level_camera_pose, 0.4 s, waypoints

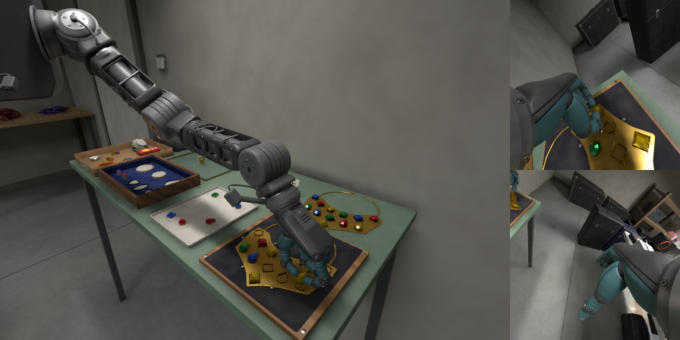R -478 191 393, 0 100 0, 44 0 -90, 96, tips 15 -12 123, 21 106 124, 4 106 125, -13 107 122. L 79 365 352, 0 100 1, -73 -1 68, 5, tips 18 -32 107, 18 -59 108, 7 -44 64, -10 -42 56. Base. Camera 394, -1 39 92, 100 2 0
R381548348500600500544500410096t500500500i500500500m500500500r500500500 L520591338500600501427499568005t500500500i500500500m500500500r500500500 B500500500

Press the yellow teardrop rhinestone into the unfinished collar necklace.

L520594338500600501427499569000t499494496i501508495m500499499r500499500
